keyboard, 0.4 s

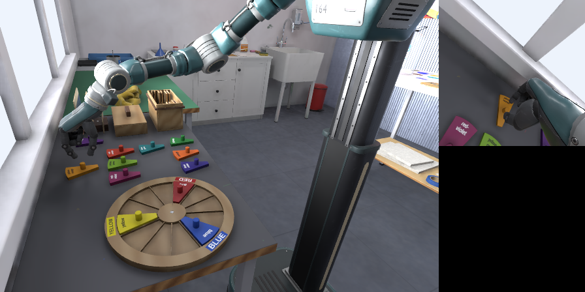R -353 359 611, 1 100 -1, -89 0 -45, 11, tips 15 28 124, 15 66 125, 6 43 74, -10 41 66, -21 39 59. Base. Camera 425, 3 46 89, 100 -6 0

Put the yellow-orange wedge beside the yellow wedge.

> a7 f10 w4 e1
